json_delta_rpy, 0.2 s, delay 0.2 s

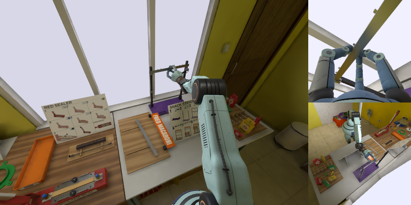R 826 -256 1167, 100 3 7, 7 -6 -100, 15, tips 0 -27 147, 3 5 145, -12 6 144. Base. Camera 47 180 1578, 70 -26 -66, -35 -94 0

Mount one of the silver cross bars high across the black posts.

{"arm": {"position": {"x": -1.0, "y": 1.4, "z": -3.0}, "rotation": {"roll": 0.3, "pitch": 0.1, "yaw": 0.2}, "grip": 0.00}}
